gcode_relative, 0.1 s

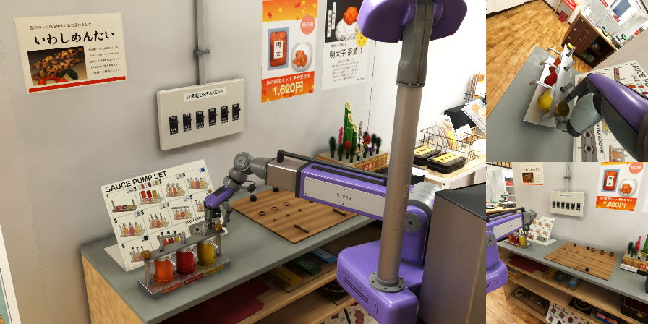R 509 433 143, 0 0 -100, 0 100 0, 16, tips 15 23 122, 15 72 123, 7 36 87, -9 32 78, -18 32 70. Base. Camera -859 898 925, 86 -35 -36, -38 -92 0

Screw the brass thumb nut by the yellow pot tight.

G91 G1 X-0.1 Y-0.5 Z-0.1 A0.0 B0.0 C-0.3 S9.6
M100 (index) 0.0 -1.3 0.0
